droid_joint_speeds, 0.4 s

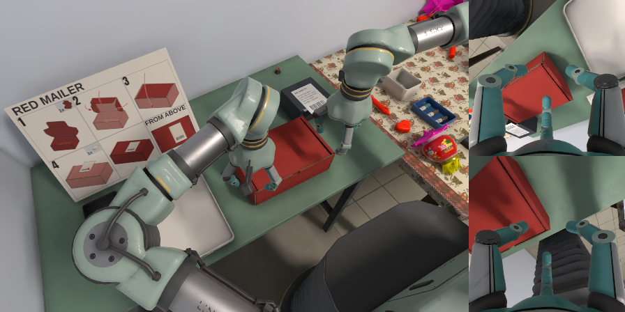R joints 113 25 -99 108 -102 103 18, 440 -78 145, 0 0 -100, -87 -50 0, 70, tips 0 -42 147, 37 22 147, -37 21 146. L joints 105 38 -87 113 -116 118 120, 442 162 146, 2 0 -100, 9 100 0, 70, tips 0 43 147, 38 -22 147, -38 -22 147. Torso joints 239. Base. Camera 163 302 707, 52 -19 -83, -45 -89 -8

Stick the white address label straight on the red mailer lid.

[-0.03, 0.05, -0.07, -0.06, -0.02, -0.03, -0.30, 0.75, 0.000, 0.034, 0.000, -0.028, -0.016, 0.000, 0.026, -0.016, 0.000, 0.03, 0.07, -0.04, 0.11, -0.03, -0.27, -0.80, 0.76, 0.000, -0.035, 0.000, -0.030, 0.016, 0.000, 0.030, 0.018, 0.000, 0.000, 0.000, 0.000, 0.000]
